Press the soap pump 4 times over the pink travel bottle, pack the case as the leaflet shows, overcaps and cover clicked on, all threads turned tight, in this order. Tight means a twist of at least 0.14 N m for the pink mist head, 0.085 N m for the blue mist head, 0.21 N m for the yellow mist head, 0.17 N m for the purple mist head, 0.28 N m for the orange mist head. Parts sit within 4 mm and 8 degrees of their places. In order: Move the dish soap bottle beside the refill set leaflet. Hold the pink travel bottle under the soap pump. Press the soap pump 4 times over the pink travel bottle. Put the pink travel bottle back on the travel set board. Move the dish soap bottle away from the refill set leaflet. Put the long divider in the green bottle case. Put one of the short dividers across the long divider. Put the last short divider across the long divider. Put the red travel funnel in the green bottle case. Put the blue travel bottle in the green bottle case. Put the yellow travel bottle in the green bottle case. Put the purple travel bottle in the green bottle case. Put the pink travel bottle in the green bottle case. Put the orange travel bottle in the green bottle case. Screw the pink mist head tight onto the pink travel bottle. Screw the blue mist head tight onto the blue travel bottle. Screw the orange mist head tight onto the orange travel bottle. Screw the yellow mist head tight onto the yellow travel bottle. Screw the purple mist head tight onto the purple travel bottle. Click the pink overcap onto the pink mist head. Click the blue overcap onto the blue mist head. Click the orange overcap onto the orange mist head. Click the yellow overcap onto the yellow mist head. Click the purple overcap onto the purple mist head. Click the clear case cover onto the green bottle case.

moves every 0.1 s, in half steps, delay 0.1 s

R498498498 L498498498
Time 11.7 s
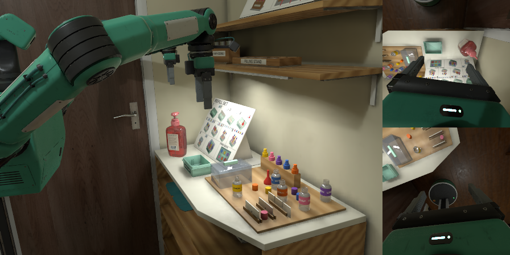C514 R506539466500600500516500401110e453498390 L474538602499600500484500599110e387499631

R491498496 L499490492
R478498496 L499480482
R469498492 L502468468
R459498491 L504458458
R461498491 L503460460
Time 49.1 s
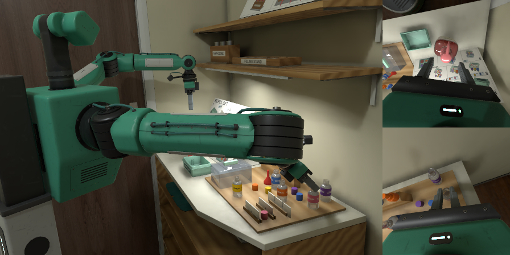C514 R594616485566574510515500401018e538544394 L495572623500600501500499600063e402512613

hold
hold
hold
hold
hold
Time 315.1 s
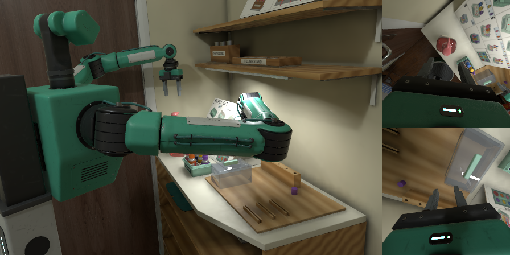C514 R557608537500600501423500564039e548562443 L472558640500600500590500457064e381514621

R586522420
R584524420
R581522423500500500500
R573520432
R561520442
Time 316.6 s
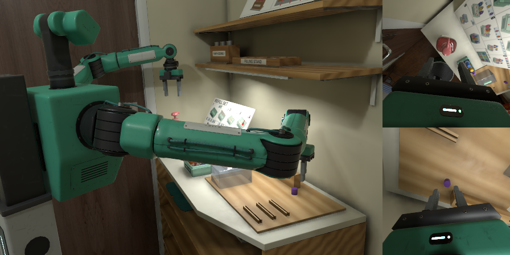C514 R586620510500600500423500564039e547563425 L472558640500600500590500457064e381514621

hold
R495498503
hold
hold
hold
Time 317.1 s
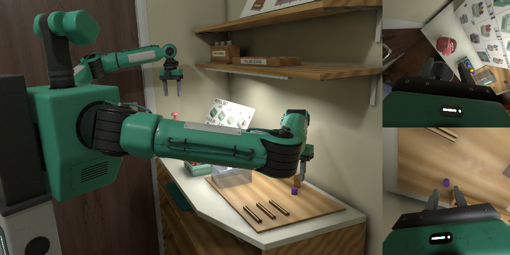C514 R586620511500600500423500564039e547563425 L472558640500600500590500457064e381514621

R496514499
R494532501
R494544501498500502500
R496544501
R496536501500500500500
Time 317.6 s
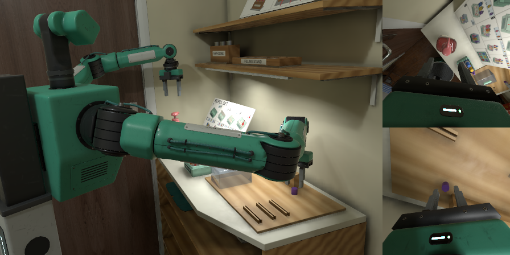C514 R585629511499600499423500564039e546567426 L472558640500600500590500457064e381514621

R496524499
R496512497
R498502500
hold
R498496500500500500461
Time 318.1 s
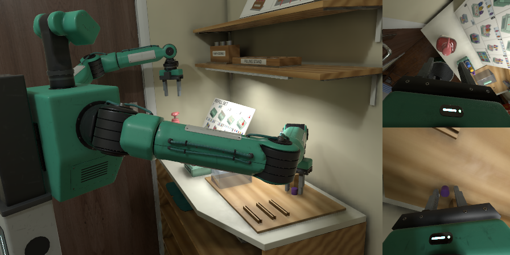C514 R585632511500600500423500564039e546568426 L472558640500600500590500457064e381514621

hold
hold
R498498500
hold
hold
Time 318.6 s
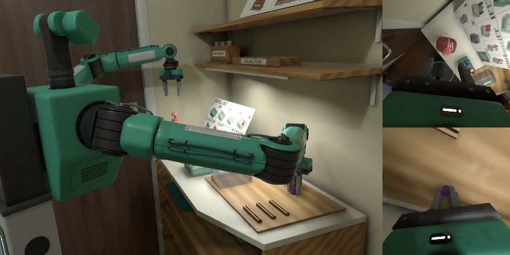C514 R585632511499600500423500564021e546568426 L472558640500600500590500457064e381514621

R496478499
R491458504
R472446521
R448444541
R429444558
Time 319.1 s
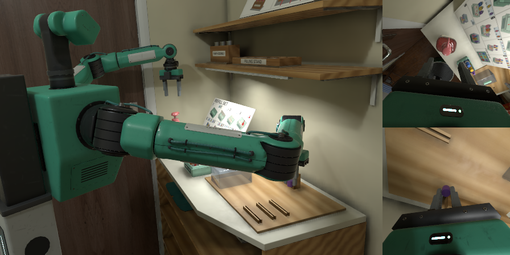C514 R579622516500600500423500564021e547565428 L472558639500600500590500457064e381514621

R417448568e507486550
R412452572
R410454573500500500500
R408460573
R407466575
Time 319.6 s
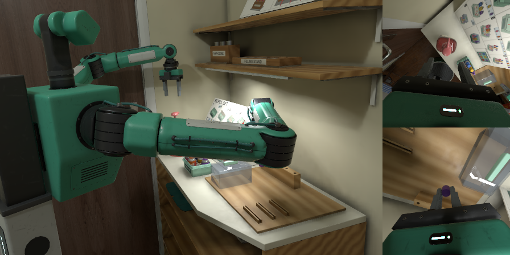C514 R556610536500600499423500564021e548562443 L472558640500600500590500457064e381514621

R407474577
R405482576
R405486576
R405490576
R405496576
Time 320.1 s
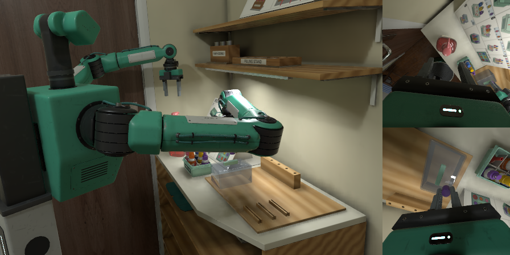C514 R530605557500600499423500564021e545563466 L472558640500600500590500457064e381514621

R405500574
R415502568
R427502558
R448502541502500498500
R467502525
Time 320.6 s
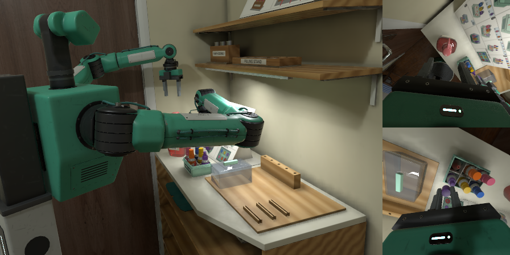C514 R508606575500600499423500564021e537564486 L472558640500600500590500457064e381514621

R484500509
hold
hold
hold
hold
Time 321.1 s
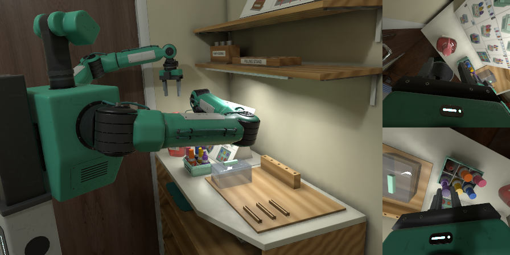C514 R506606576500600500423500564021e536564488 L472558640500600500590500457064e381514621

hold
hold
hold
hold
R501498496
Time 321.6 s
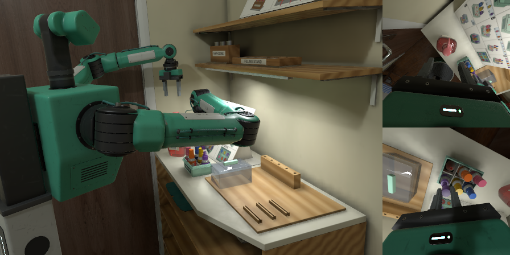C514 R506606576500600500423500564021e536564488 L472558640500600500590500457064e381514621

hold
R501498496
hold
hold
R501506494
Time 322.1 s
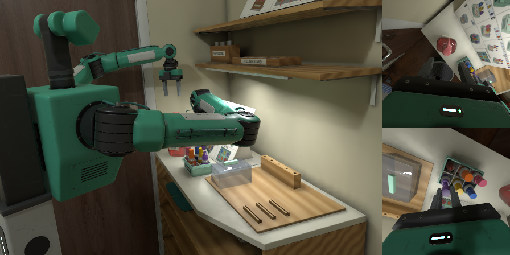C514 R507606576500600500423500564021e536564488 L472558640500600500590500457064e381514621

R501514492
R501518494
R501520496
R500522498
R498522498
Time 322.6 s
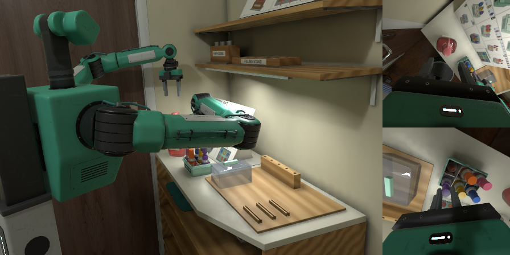C514 R507611575500600500423500564021e536567486 L472558640500600500590500457064e381514621

R499526496
R501526496
R501522496
hold
R503520496
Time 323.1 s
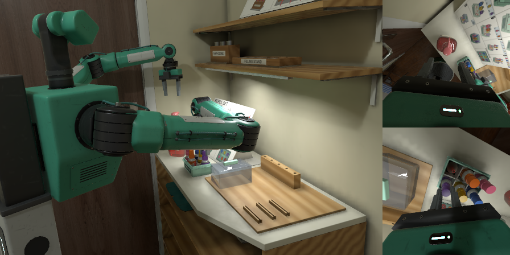C514 R507614575500600501423500564021e536568486 L472558640500600500590500457064e381514621

hold
hold
R496506499
R493494503
hold
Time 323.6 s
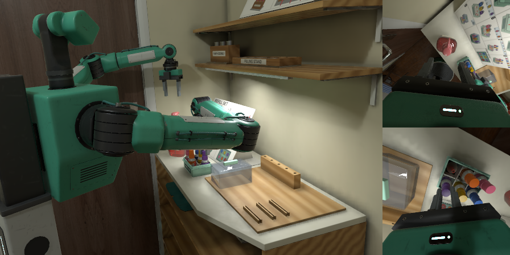C514 R507614576500600500423500564021e535568487 L472559640500600500590500457064e381514621

R496496497500500500510
R497498495500500500509
hold
hold
R500494498
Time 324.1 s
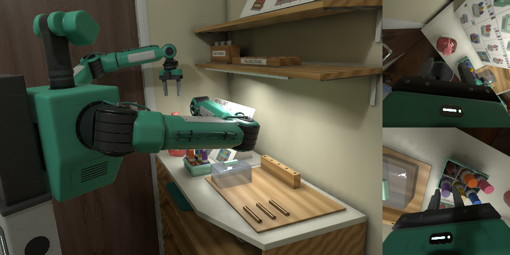C514 R506614576500600500423500564030e535568487 L472558640500600500590500457064e381514621

R500476498
R505460493500502500506
R526458466500516500500
R552464436500532500500
R571474413500540500500
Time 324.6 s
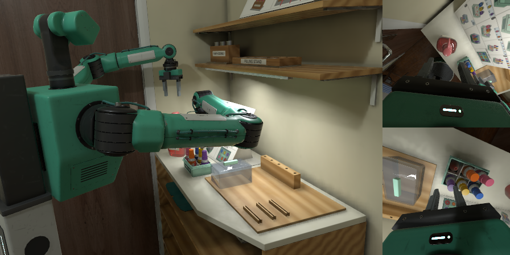C514 R512605569500600499431500573036e540564480 L472558640500600500590500457064e381514621

R578482404500542500500
R575486410500542500500
R565486422498540500500
R545490443498530500500
R529494463498518500500
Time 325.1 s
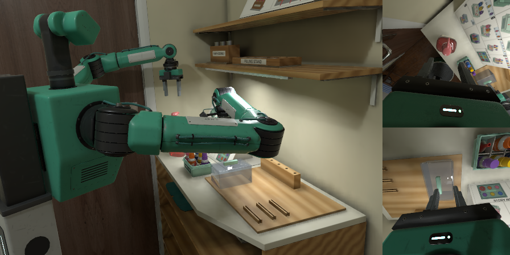C514 R531602547500600500462500593036e547563456 L472558640500600500590500457064e381514621

R513496482500508500500
R503498494500504500500
hold
hold
hold
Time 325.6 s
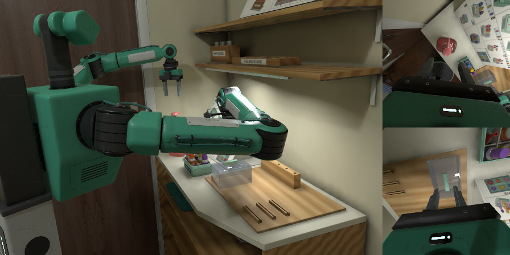C514 R533602545500600499466501594036e547563454 L472558640500600500590500457064e381514621

hold
hold
hold
hold
R498498500
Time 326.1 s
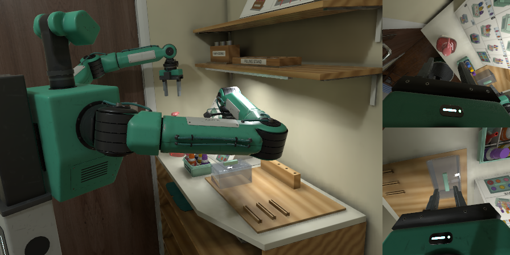C514 R533602545500600499466501594036e547563454 L472558640500600500590500457064e381514621

hold
hold
hold
R496516499
R494534499502502500500
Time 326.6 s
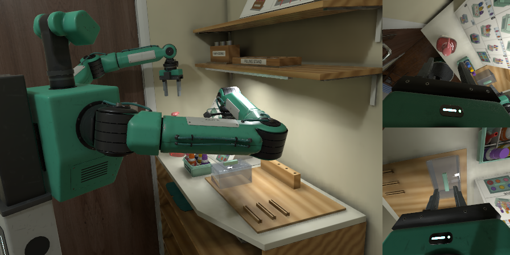C514 R533603545500600499466501594036e547564454 L472558640500600500590500457064e381514621

R494544497
R497544495
R496536497
R498526500
R498512500
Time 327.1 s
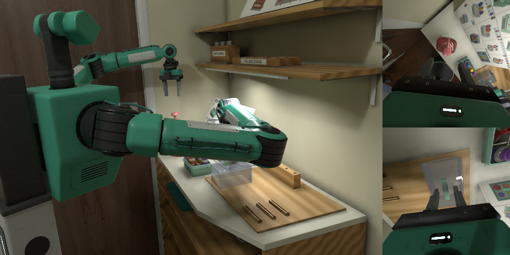C514 R532614545499600500467500594036e546569453 L472558640500600500590500457064e381514621

hold
R498498498
R498498498500500498464
hold
hold
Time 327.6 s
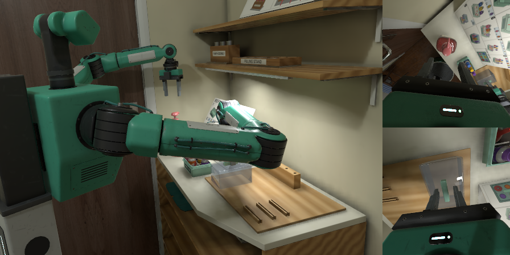C514 R532614545500600500467500594015e546569453 L472558640500600500590500457064e381514621

hold
hold
hold
hold
hold
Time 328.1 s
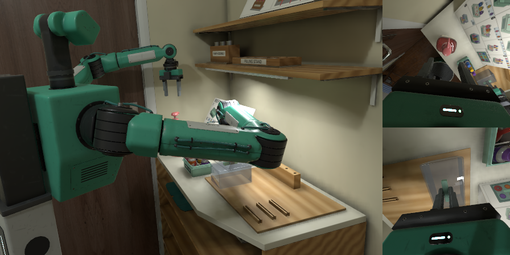C514 R532614545500600500467500594013e546569453 L472558640500600500590500457064e381514621

R498480500
R498456500
R495430505
R488412512500496500500e503458527
R472416530500466502500e500446547
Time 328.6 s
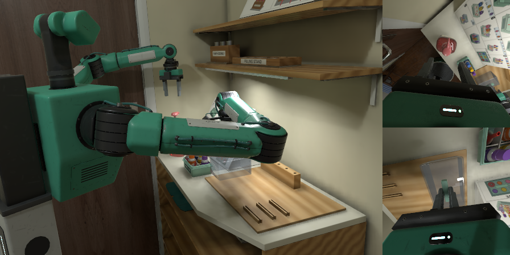C514 R531601546500600500466500594013e547562456 L472558640500600500590500457064e381514621

R457430547500434502500e496436558
R449444560500422500500
R441452567502418500500e480452578 Le508502499
R437464568502416500500e476452579 Le510502500
R437472570502416500500e469468584
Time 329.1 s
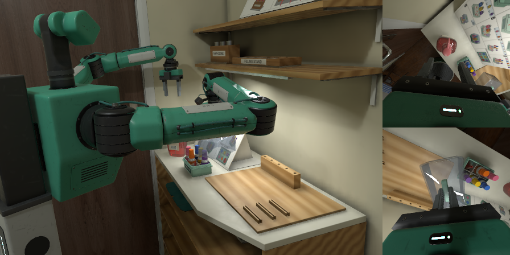C514 R516586563500600500412500547013e543547475 L472558640500600500590500457064e381514621

R434484571502416500500e462484587
R434494573502416500500
R441500567502426500500
R450504554502438500500
R468512533500460500500
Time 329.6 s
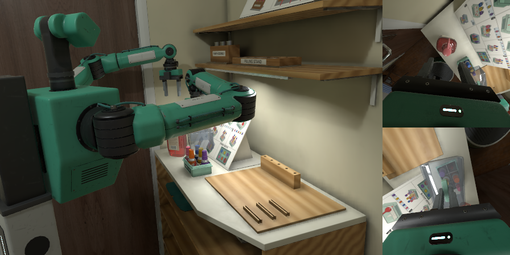C514 R500585582500600500403500476013e533545495 L472558640500600500590500457064e381514621

R485516514500480500500
R495510503502492500500
R498502498
hold
hold
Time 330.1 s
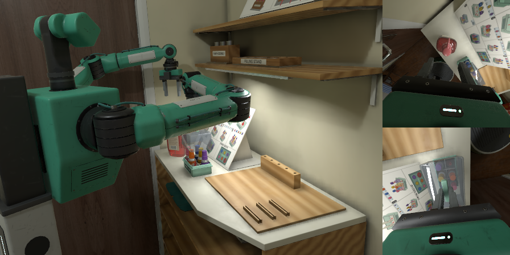C514 R498588584500600501405500467013e531546497 L472558640500600500590500457064e381515621

hold
hold
hold
hold
hold
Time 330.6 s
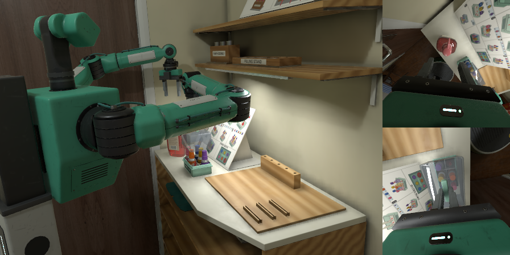C514 R498588584500600500405500467013e531546497 L472558640500600500590500457064e381515621

R501498496
hold
R501498496
hold
hold
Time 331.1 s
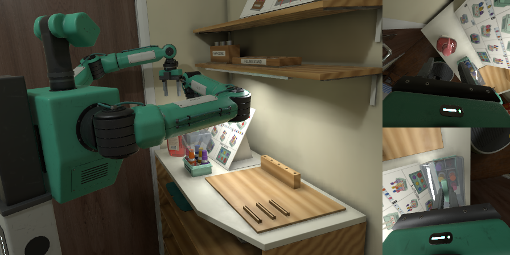C514 R498588584500600500405500468013e531546497 L472558640500600500590500457064e381515621

R498508498498500500500
R498520498498500502500
R500532500495500503500
R506538503493500505500
R507540507491500506500
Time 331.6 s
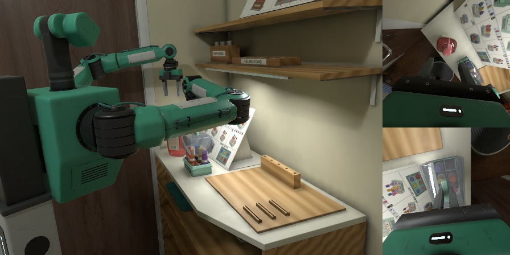C514 R498594585498600496405497467013e530550499 L472558640500600500590500457064e381515621

R508538512491500506500
R505534507
R500528500
R501514496
hold
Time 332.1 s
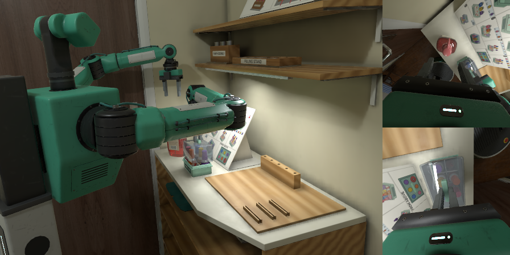C514 R499603587495600492406493468013e529554501 L472558640500600500590500457064e381515621

R497498493
R496498489
R494498487
R492498486
R494500487502500498500
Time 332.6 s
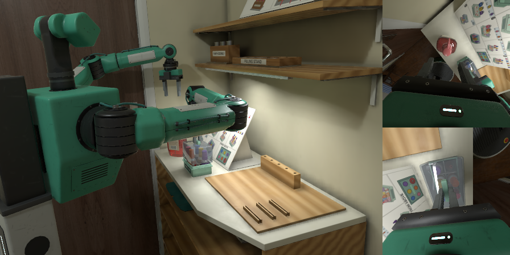C514 R498603585495600493406493468013e530554499 L472558640500600500590500457064e381515621

R496504489507500497500
R496506489509500494500
R494506489510500492500
R495506493
R498504498
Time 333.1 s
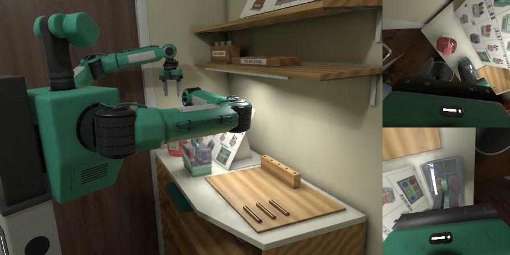C514 R497605583500600500405500467013e532555496 L472558640500600500590500457064e381515621

hold
R500498498
hold
hold
R501506496502500498500
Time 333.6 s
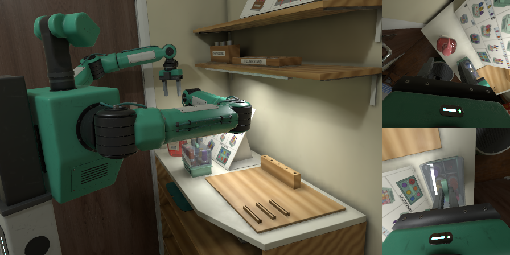C514 R497606583500600499405499467013e532555496 L472558640500600500590500457064e381515621

R503514496504500499500
R503516496
R503520496
R503522496
hold
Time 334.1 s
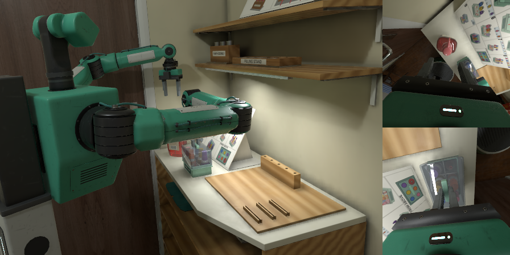C514 R497606583500600501405500467013e532556495 L472558640500600500590500457064e381515621

hold
R500510498500500500517
R498496500
R496472501
R493452495
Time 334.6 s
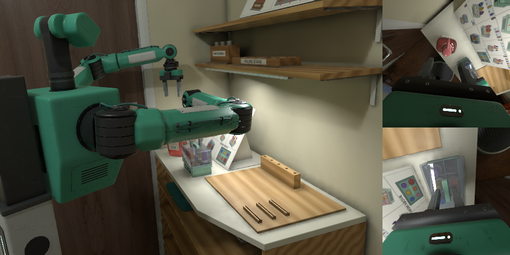C514 R497605583500600501405500468030e532555496 L473559640500600500590500457064e381515621

R480436478
R464428461
R456430453
R454440453
R462454461
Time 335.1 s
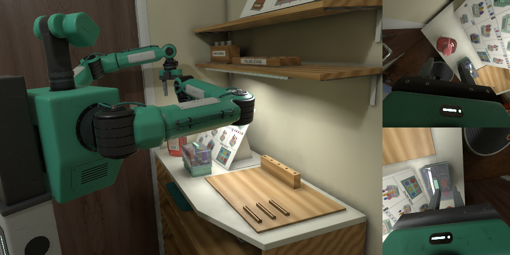C514 R488588574500600502405501467030e534547493 L472558640500600500590500457064e381515621

R474470473
R488486486
R497496495
hold
hold
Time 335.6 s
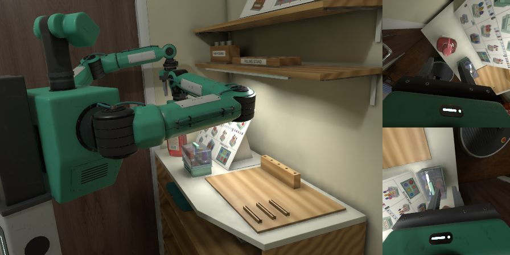C514 R485584571500600501405500467030e534545493 L472558640500600500590500457064e381515621

hold
hold
hold
hold
hold
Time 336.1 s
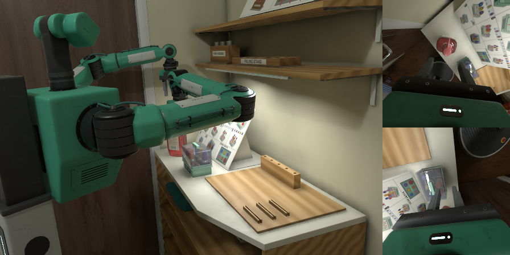C514 R485584571500600501405500467030e534545493 L472558640500600500590500457064e381515621

hold
hold
hold
hold
hold
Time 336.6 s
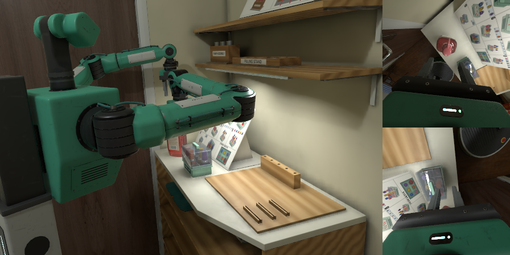C514 R485584571500600501405500467030e534545493 L472558640500600500590500457064e381515621

hold
hold
hold
hold
hold
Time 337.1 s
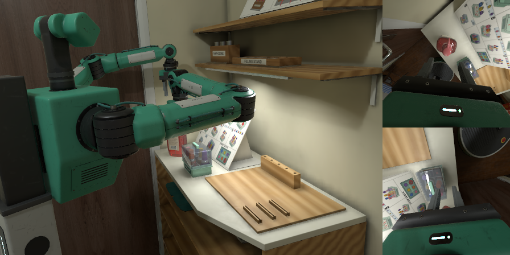C514 R485584571500600501405500467030e534545493 L472558640500600500590500457064e381515621

done
